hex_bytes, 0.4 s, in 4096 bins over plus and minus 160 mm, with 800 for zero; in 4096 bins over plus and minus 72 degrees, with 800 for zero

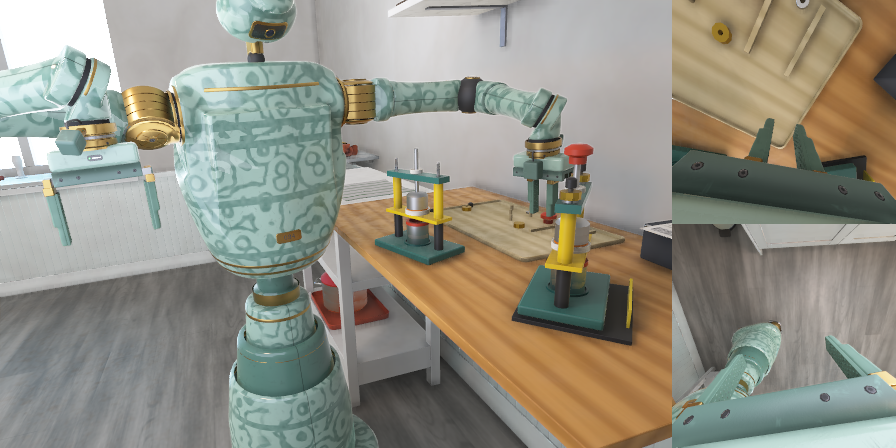R -346 161 611, 1 100 -1, -89 0 -45, 110. L 432 263 904, 7 100 5, 55 0 -84, 28. Base. Camera 1241, -2 28 96, 100 7 0

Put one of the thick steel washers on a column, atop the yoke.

800800800800800800000C037D39AB8187C06CBBEB800800800
